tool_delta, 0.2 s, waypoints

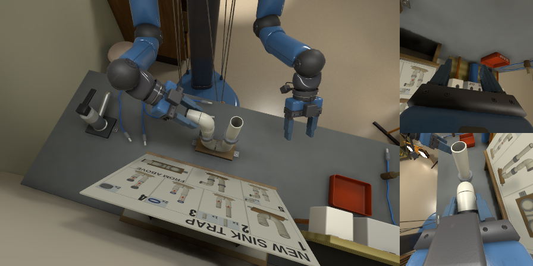R -14 535 264, 76 61 -22, -27 -1 -96, 45. L 329 610 241, 10 74 -66, 99 0 15, 65. Base. Camera 767, 0 93 37, 100 0 0

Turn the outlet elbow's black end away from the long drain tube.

R499499500500500500520 L500500501
